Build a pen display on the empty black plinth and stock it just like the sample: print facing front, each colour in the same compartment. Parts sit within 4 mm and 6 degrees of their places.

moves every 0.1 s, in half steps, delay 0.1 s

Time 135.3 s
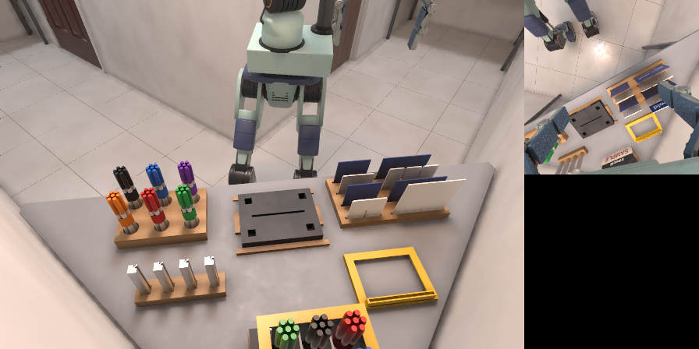C547 R557571407500600500599500487138e522484486

hold
B504498500
B516495500
B530490500
B543485500
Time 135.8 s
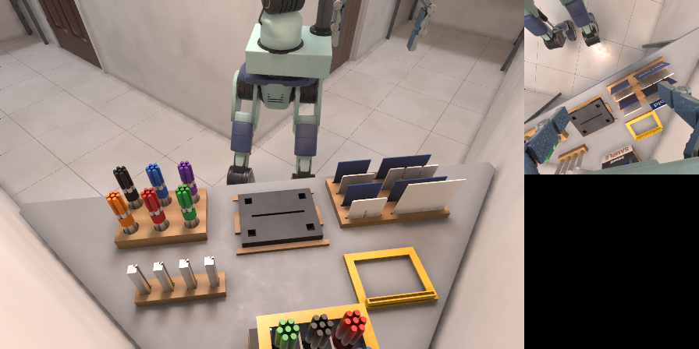C547 R555571404500600499599500487138e520484484

B551482500
B553481499
B548483499
B538486500
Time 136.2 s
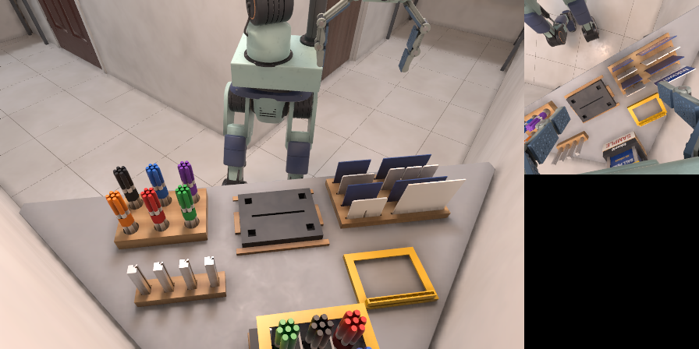C547 R544571382500600500599500486138e510484464

B526491500
B512496500
hold
hold
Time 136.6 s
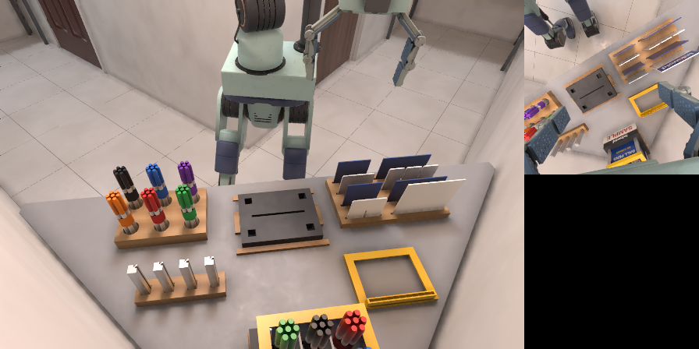C547 R540571373500600500599500486138e505484452

hold
hold
hold
R495496497500502500460
R486494490500506500460
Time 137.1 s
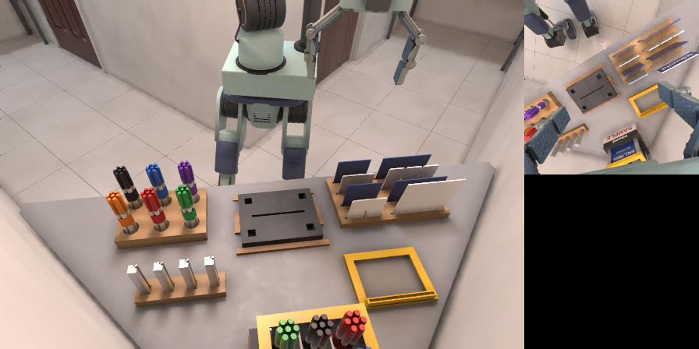C547 R540571374500600500599500486138e505484453

R470502479500512500460
R454514469500520500460
R440528457500526500460
R429536449500532500460
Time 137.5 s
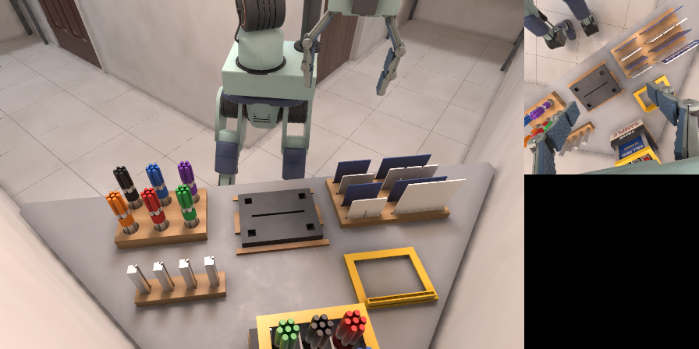C547 R534572370500600500597500478105e504485451

R424542446500534500460
R424542448498532500460
R424542448498532500467
R424540448498534500500
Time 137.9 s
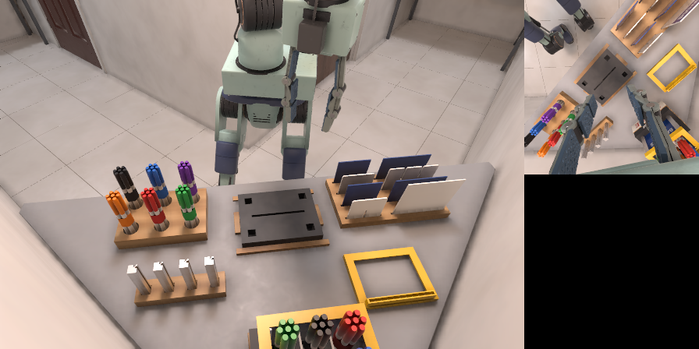C547 R518581358500600500589500455047e504487442

R422542446500534500500
R422542446500534500500
R422542446498534502500
R424542448498532502500
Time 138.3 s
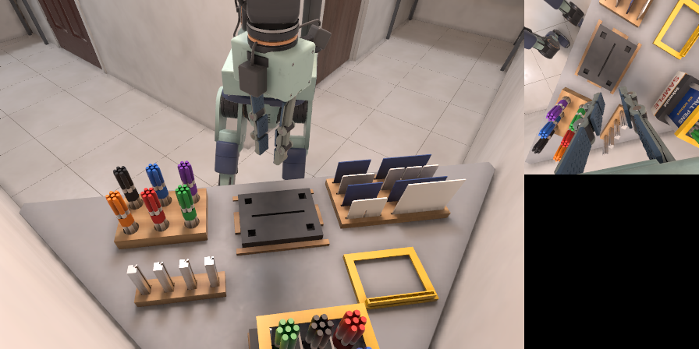C547 R501590347501600500575500434028e502491430

R424542446498532500500
R422544446498534500500
R424542448498534500500
R424542446498534502500
